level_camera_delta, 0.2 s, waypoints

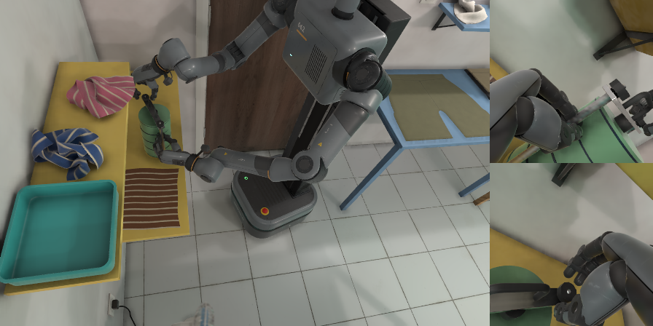R -250 792 799, -4 100 1, -100 -5 6, 35, tips 17 21 124, 26 73 125, 6 72 125, -13 40 67. L -181 879 688, -47 -1 88, 88 0 47, 0, tips 17 -41 123, 24 -53 124, 6 -51 123, -13 -55 120. Base. Camera 1026, 11 82 56, 99 -14 0

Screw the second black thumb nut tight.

R501499500499482500499t500500500i500500500m500500500r500500500 L501499499500500500500t506476489i498519491m500499501r500504498 B500500500
